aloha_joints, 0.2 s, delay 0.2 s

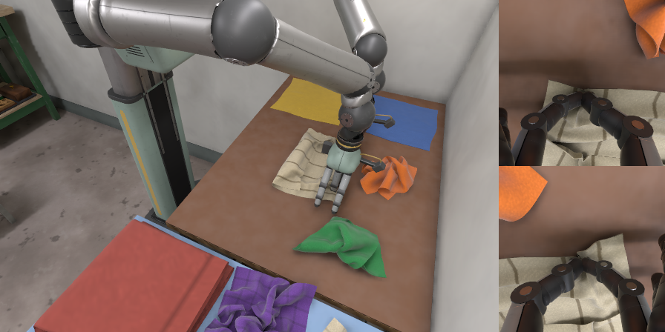R joints 97 6 -127 70 -58 18 -110, 603 -65 818, 0 -1 -100, -5 -100 1, 0, tips 0 -7 144, 23 84 143, 0 5 147, -23 84 142. L joints 96 13 -123 75 -61 13 -112, 600 103 819, 1 1 -100, 8 -100 -1, 0, tips 0 7 145, 23 -88 139, 0 -4 147, -23 -89 140. Torso joints 724. Base. Camera 648 -654 1429, -34 63 -70, 89 46 -2
[1.669, 0.221, -2.140, 1.302, -1.063, 0.221, -1.951, 0.00, 0.000, 0.007, 0.145, 0.023, -0.088, 0.139, 0.000, -0.004, 0.147, -0.023, -0.089, 0.140, 1.689, 0.097, -2.210, 1.230, -1.011, 0.306, -1.912, 0.00, 0.000, -0.007, 0.144, 0.023, 0.084, 0.143, 0.000, 0.005, 0.147, -0.023, 0.084, 0.142, 0.724, 0.000, 0.000, 0.000]

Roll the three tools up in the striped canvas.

[1.723, 0.236, -2.135, 1.348, -1.082, 0.239, -1.996, 0.00, 0.000, -0.009, 0.137, 0.023, -0.078, 0.144, 0.000, 0.021, 0.132, -0.023, -0.082, 0.143, 1.750, 0.117, -2.200, 1.291, -1.033, 0.315, -1.939, 0.00, 0.000, 0.008, 0.136, 0.023, 0.080, 0.145, 0.000, -0.019, 0.132, -0.023, 0.078, 0.144, 0.724, 0.000, 0.000, 0.000]
